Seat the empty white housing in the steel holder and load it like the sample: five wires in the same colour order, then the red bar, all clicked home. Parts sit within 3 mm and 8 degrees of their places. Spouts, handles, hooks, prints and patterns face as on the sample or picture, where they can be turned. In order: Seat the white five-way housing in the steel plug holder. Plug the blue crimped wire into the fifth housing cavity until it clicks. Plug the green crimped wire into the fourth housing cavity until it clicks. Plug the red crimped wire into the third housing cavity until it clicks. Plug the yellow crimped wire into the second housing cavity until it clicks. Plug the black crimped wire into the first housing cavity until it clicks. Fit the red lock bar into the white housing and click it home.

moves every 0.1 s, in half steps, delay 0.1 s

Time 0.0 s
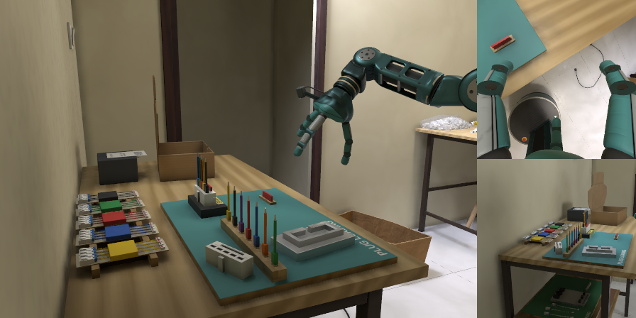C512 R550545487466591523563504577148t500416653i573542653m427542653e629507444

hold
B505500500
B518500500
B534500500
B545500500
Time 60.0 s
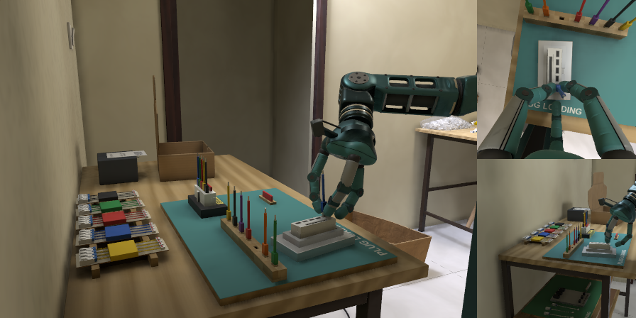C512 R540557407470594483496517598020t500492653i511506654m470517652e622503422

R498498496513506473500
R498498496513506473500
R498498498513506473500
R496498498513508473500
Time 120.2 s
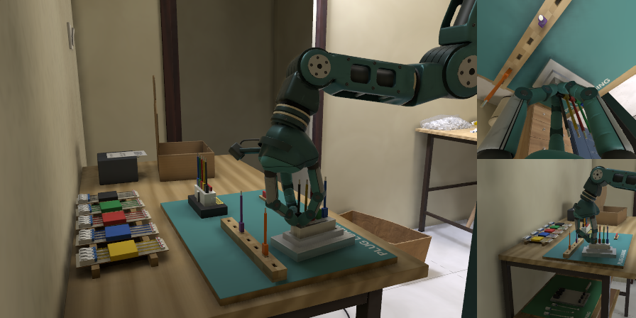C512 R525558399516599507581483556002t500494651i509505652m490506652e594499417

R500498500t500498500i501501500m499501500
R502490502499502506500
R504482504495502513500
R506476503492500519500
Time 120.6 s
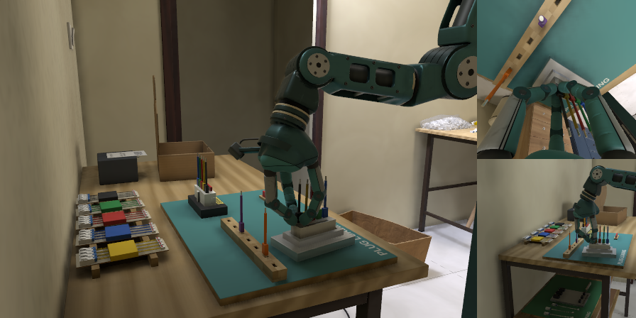C512 R525557399514599506582485555006t500491651i511506652m488507653e597500418

R506476501492500519500
R506482501493500515500i500500499
R502490502495500511500t500499500
Rt500497501i501501500
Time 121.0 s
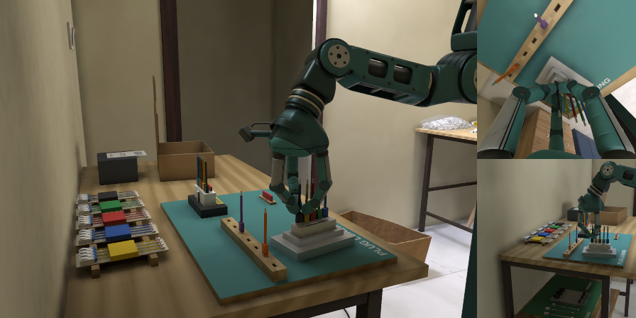C512 R526552399501600500583499556006t500491651i510506652m489507652e605501420

R500500500500500502500
Rt500497501
Rt500498501
R500502500t500501501i499499501m502499500
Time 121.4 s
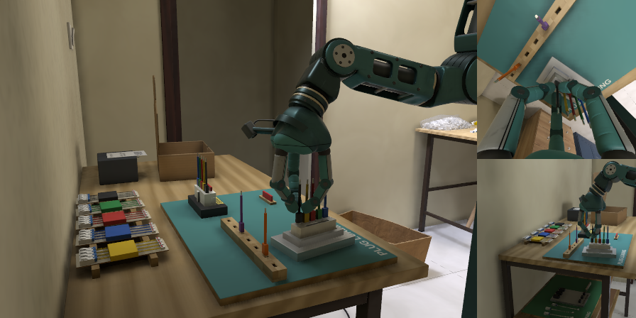C512 R526552399500600500583500556009t500488652i511506652m489507652e605502420

R500510500t500504501i497498501m504498500
R502516502i496498500m504498500
R502518502t500505500i495497500m504497500
R502516502t500501499i498499499m501499499
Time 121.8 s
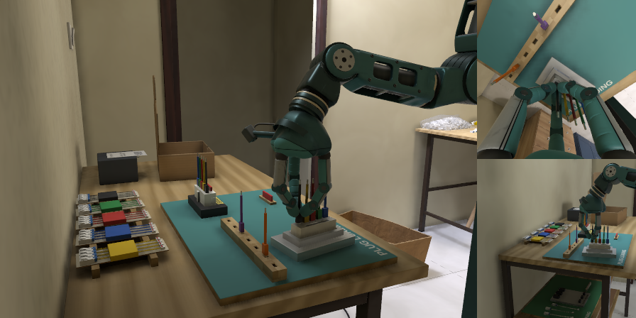C512 R526554399499600500583501556003t500491653i509505653m491505653e605502420

R502516502t500504497i494497496m506497496
Rt500506496i492496495m508496495
Rt500506497i493496496m507496496
Rt500505498
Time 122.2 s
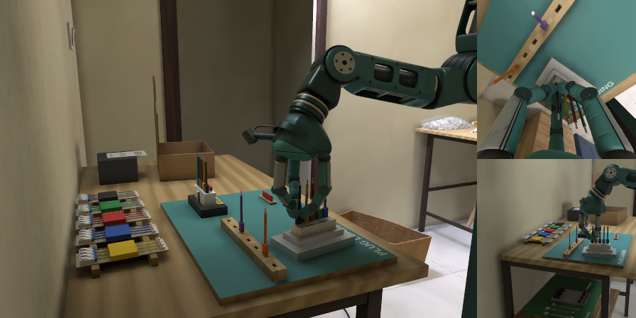C512 R526555399499600500583501556001t500492652i508505652m492505652e605502420

R504508502t500503499i495497498m505497498
R502504500t500501499i498499499m502499499
R500498500t500499500i501500500m499500500
R500496500t500499500i501501500m499501500
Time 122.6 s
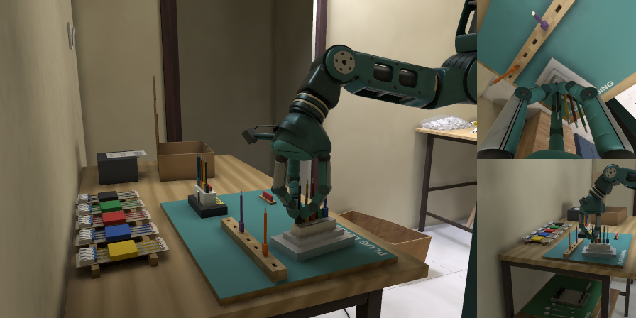C512 R526555399500600500583500556003t500491652i509505653m491505652e605502420

R500492500t500498500i502501500m498501500
R500478500t500497500i502501500m498501500
R500462500t500494500i505503500m495503500
R500442500t500488500i509505500m490506500
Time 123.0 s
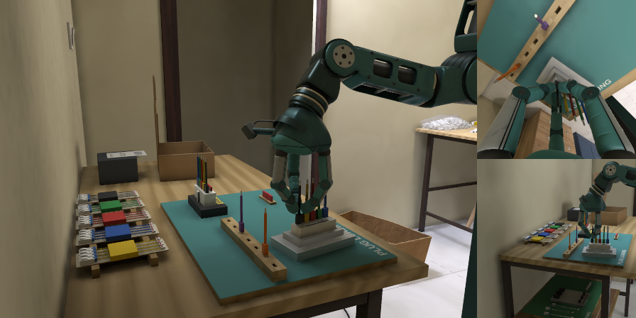C512 R526550399500600500583500556009t500488652i511506652m489507652e605502420

R500428500t500484500i513508500m486508500
R498424504498496502500t500482500i516509500m484509500
R497432512498490504500t500482500i517510500m483510500
R496456524499480508500t500482500i517510500m483510500
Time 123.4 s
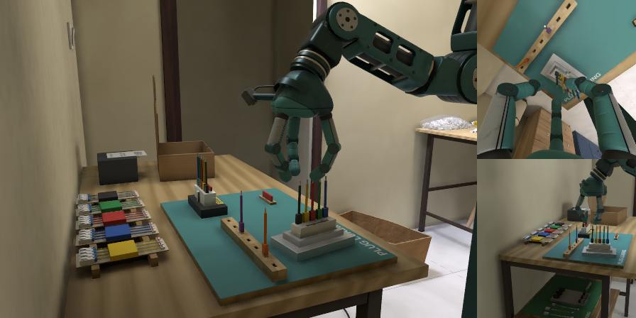C512 R525535400498600499581502559047t500467652i527516652m472516652e602501420

R495482535499470514500t500485500i514508500m486508500
R496502541502466516500
R496514541502466516500
R494520541502464516500
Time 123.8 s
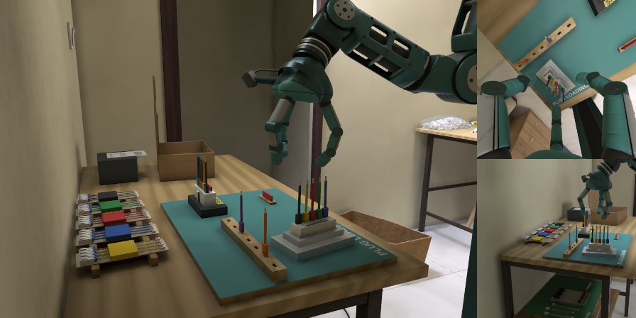C512 R524534408487599498564510576077t500453652i540523652m459524652e605502422

R494520541504464516500
R494520541504464516500
R494520541506464516500
R494520543506464516500
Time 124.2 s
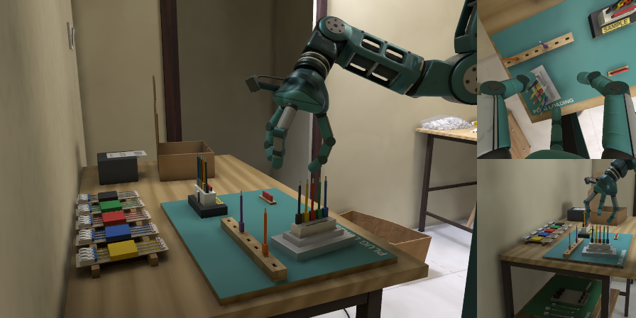C512 R523538417476597495540514590078t500453652i541524652m459524652e606502424

R494520543508466515500
R492520543507466513500
R492520543509464513500
R492520545509464513500
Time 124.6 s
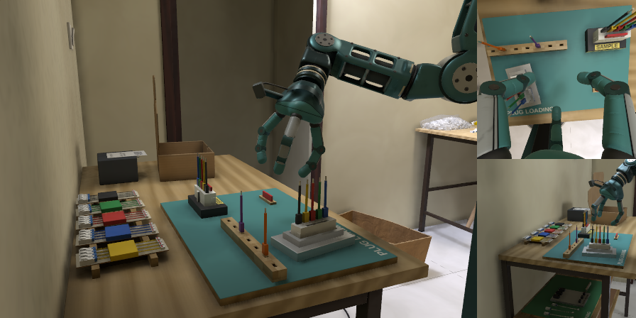C512 R521542425469595493518513598078t500453652i541524652m459524652e605501426

R494522545509464511500
R492520543511464511500
R492520543511464511500
R492520545511464511500
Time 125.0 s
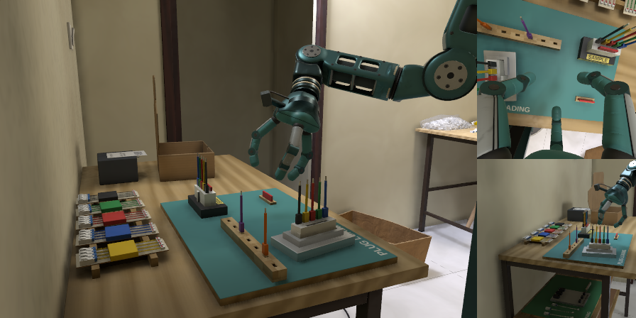C512 R519547435462592490486505599078t500453652i541524652m459524652e599500431

R494520545513466511500
R492520543513466509500
R492520543513464509500
R492520545513464509500
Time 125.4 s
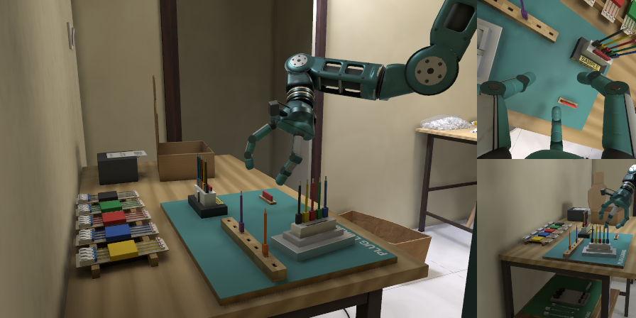C512 R518551445458590487461495592078t500453652i541524652m459524652e593497437

R492520545513466507500
R492520545513466507500
R492522545515464507500
R492524543515464507500
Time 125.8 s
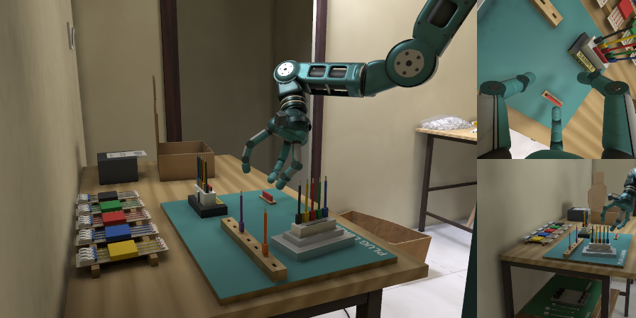C512 R516556454457589484439484578078t500453652i541524652m459524652e586493443

R492524541513468507500
R493520531508478503500
R496516517506486501500
R499510506
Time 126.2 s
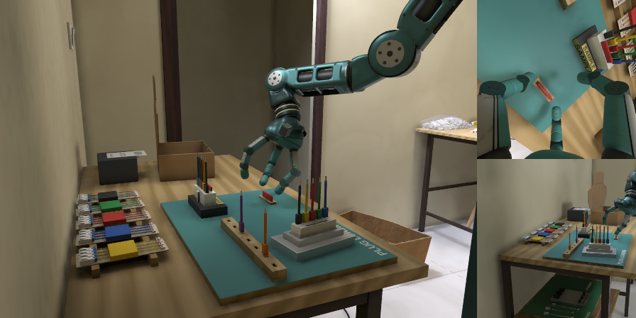C512 R515560461457588482427477564078t500453652i541524652m459524652e580489448

hold
hold
R500500500500500500500
R500500500
hold
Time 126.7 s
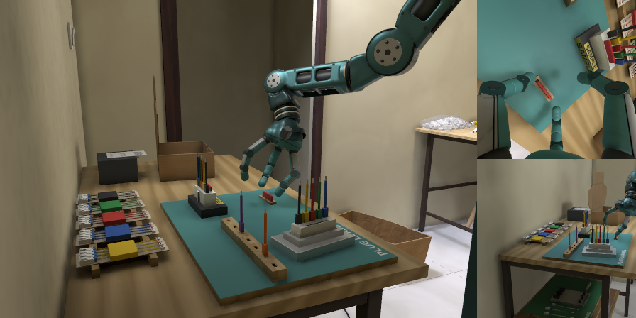C512 R515561461457588482426477564078t500453652i541524652m459524652e580489448

hold
hold
R500514498t500505500i495497500m505497500
R500526498t500511500i490494500m509495500
R500524500t500512500i490494500m510494500
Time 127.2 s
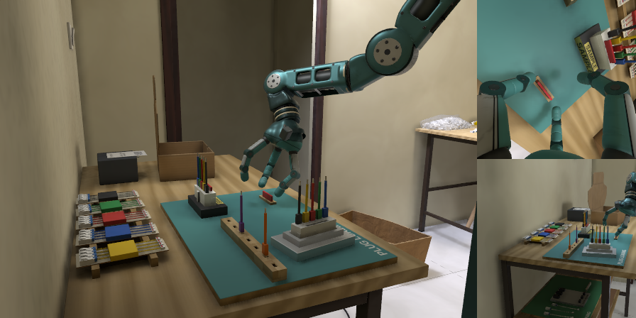C512 R515563461457588482426477564074t500455652i539522652m460523652e579488448

R500516500t500511500i490494500m510494500
R500508500t500501500i498499500m501499500
Rt500504499i494497498m505497499
R500504500t500506498i493496497m507496498
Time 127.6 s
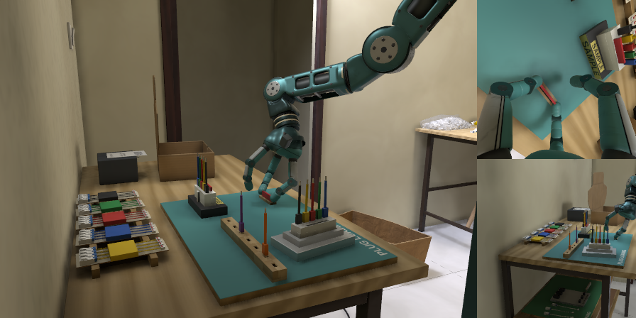C512 R515565461457588482426477564054t500464652i530517653m469518652e578487449

hold
Rt500508499i495497499m507496499
hold
Rt500507499
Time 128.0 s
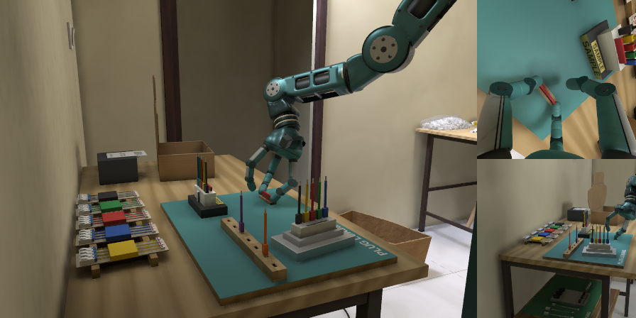C512 R515566461457588482426477564047t500465652i523513650m470517652e578487449

Rt500507498
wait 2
R498492500
R498478500
R500466500
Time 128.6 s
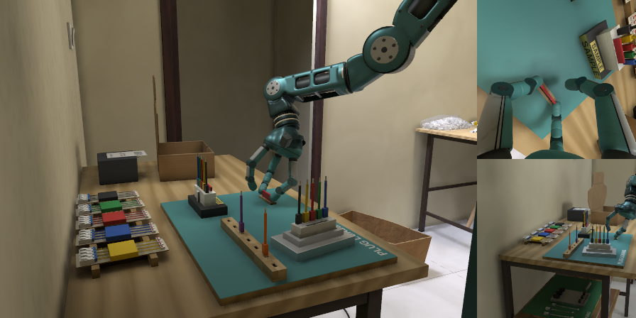C512 R515564461457588482427477564046t500466652i522512650m470518652e579488449

R502464500
R500470500
R500482500
R500492500m507495498
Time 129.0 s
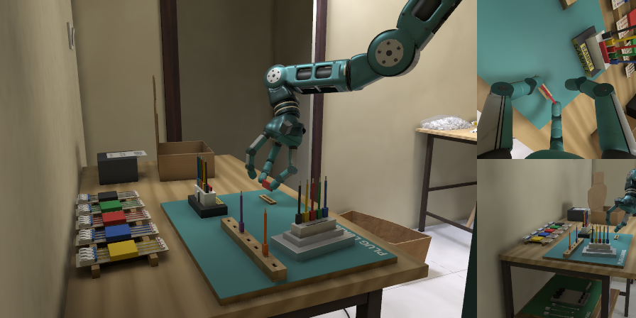C512 R515557461457588482427477564046t500466652i522512650m470518652e581489447

hold
hold
hold
R496496484500508502500m507495498
R493492469500520502500m507495498
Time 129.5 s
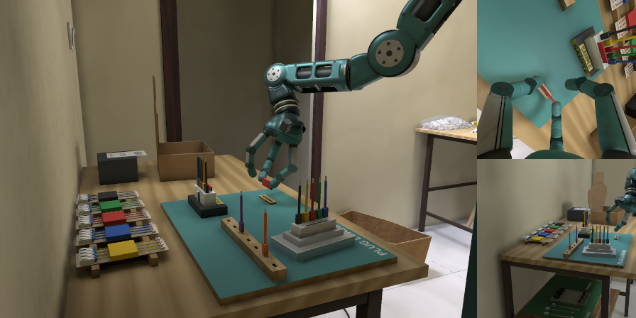C512 R515557461457588483427477564046t500466652i522512650m470518652e582490446

R491494455500528500500m507495498
R491496447500532498500m507495498
R494494442498534498500m507495498
R496488440498534498500m507495498
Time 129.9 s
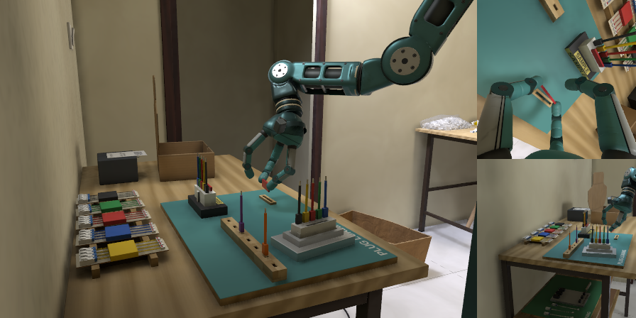C512 R513556453454589491439477576046t500466652i522512650m470518652e586494440

R500482440498534496500m507494498
R502480439497534494500m507494498
R502478439497534494500m507494498
R502476439497534494500m507494498
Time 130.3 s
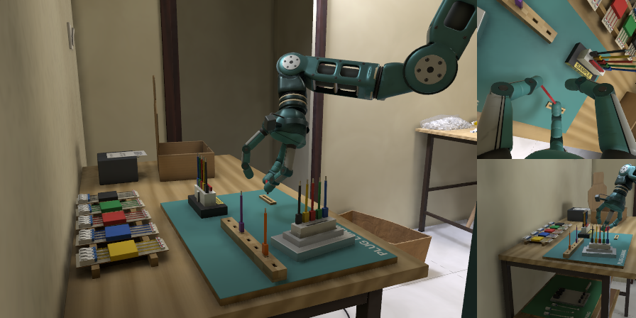C512 R513552439457590502463480591046t500466652i522512650m470518652e594498430

R504474439498534496500m506494498
R504474439498534496500m506494498
R506474439498536496500m506494498
R504472439500536496500m506494498
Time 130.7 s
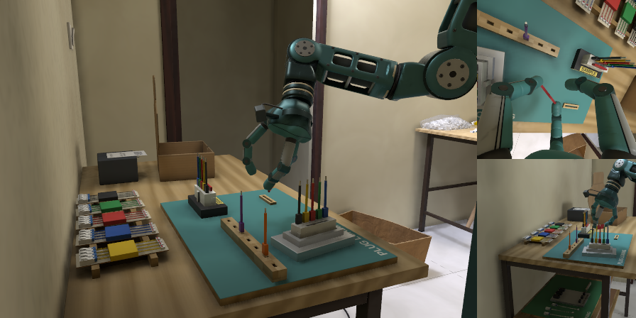C512 R514546426462592512486482597046t500466652i522512650m470518652e598500425

R506472439500534498500m506494498
R504472439500534498500m506494498
R504474439500534500500m506494498
R504472437500536500500m506494498
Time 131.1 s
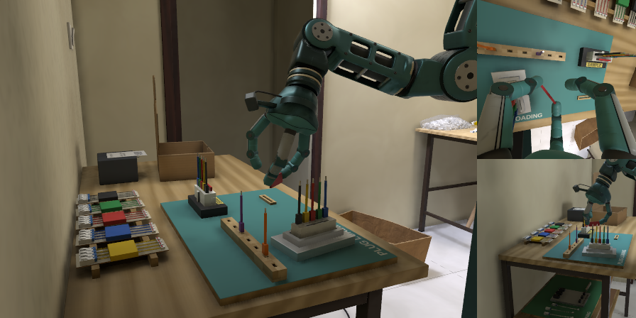C512 R515540413468592522512481598046t500466652i522512650m470518652e599500420

R506472437502536500500m506494498
R506472439502534502500m506494498
R508474441502534502500m506494498
R510482445502532502500m506494498
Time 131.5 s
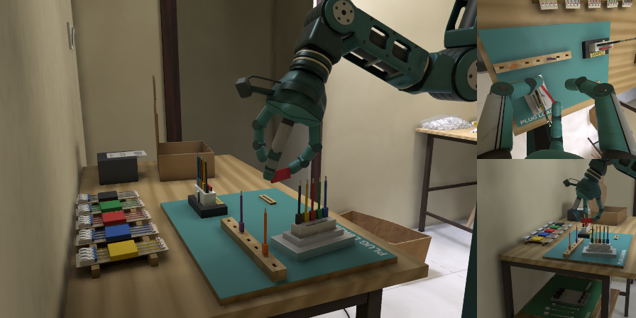C512 R516534400474592531536480591046t500466652i522512650m470518652e597500415

R525510467502526502500m506494498
R542542496502518502500m506494498
R550562519502510502500m506494498
R549566529m506494498
